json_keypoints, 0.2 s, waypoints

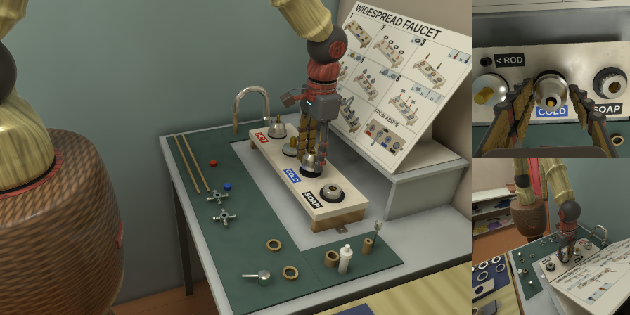R 656 144 95, 0 0 -100, 24 -97 0, 53. Camera 398 -597 599, 8 83 -55, 100 -10 -1
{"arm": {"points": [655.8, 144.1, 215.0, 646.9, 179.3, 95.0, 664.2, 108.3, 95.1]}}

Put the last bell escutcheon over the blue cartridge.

{"arm": {"points": [655.6, 144.1, 205.2, 647.6, 176.6, 85.1, 663.5, 111.1, 85.2]}}
